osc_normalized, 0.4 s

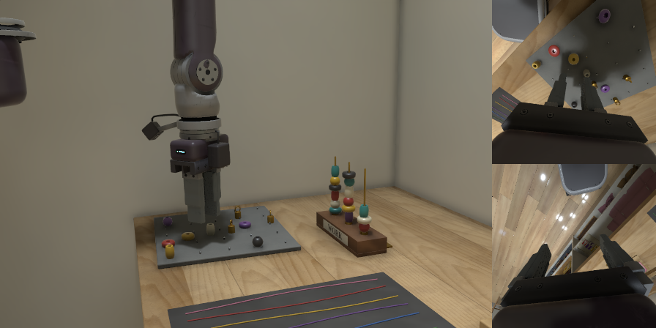R 326 -126 221, 0 0 -100, 0 100 0, 94. L 176 455 59, 0 -1 -100, 4 100 -1, 31. Base. Camera 590 -124 291, -49 85 -21, 87 49 -4

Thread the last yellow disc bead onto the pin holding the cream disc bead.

[-0.002, 0.000, 0.001, 0.000, 0.000, 0.000, -1.00, -0.149, -0.041, -0.050, -0.002, -0.006, -0.312, 0.35, 0.000, 0.000, 0.000]
